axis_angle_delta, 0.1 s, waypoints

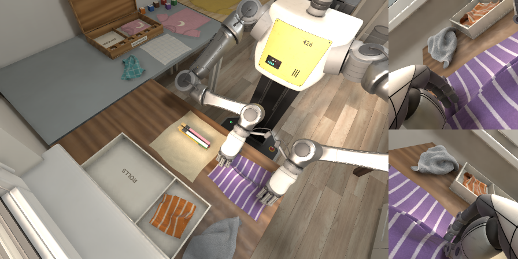R 544 46 38, 2 0 -100, 100 0 2, 0, tips 18 46 132, 25 62 135, 6 63 135, -11 57 131. L 537 230 18, 2 0 -100, -100 0 -2, 49, tips 13 -18 134, 25 -83 135, 7 -84 135, -11 -84 131. Base. Camera 921 121 774, -46 -32 -83, -64 77 6

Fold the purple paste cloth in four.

right position: 0.0 0.0 -0.1; rotation: 0.43 -0.90 0.01 0.6; gripper: 0.1; thumb: 0.1 1.4 -0.5; index: -0.2 -1.1 -0.4; middle: 0.0 -0.7 -0.3; ring: 0.0 0.0 0.0
left position: 0.0 0.0 -0.4; gripper: 4.9; thumb: 0.0 -0.1 0.0; index: 0.0 0.1 0.0; middle: 0.0 0.1 0.0; ring: 0.0 0.1 0.0
